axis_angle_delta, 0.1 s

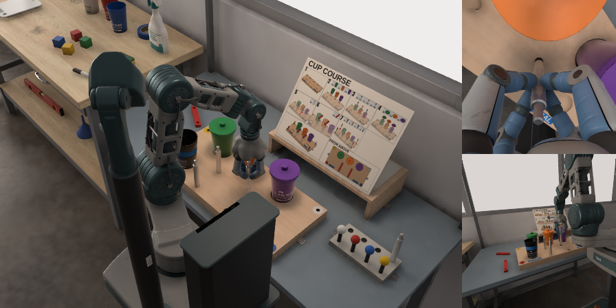R 151 -360 109, 0 0 -100, -100 1 0, 12, tips 0 -16 156, 15 0 155, 0 16 155, -16 0 155. Base. Camera -644 438 1226, 55 -49 -68, -67 -74 0

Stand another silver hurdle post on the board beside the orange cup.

position: 0.1 -0.1 -0.6; gripper: 0.0; thumb: 0.0 1.1 -0.5; index: -1.7 0.0 -0.9; middle: 0.0 -1.7 -0.9; ring: 1.7 0.0 -0.9
base: 0.0 0.0 0.0
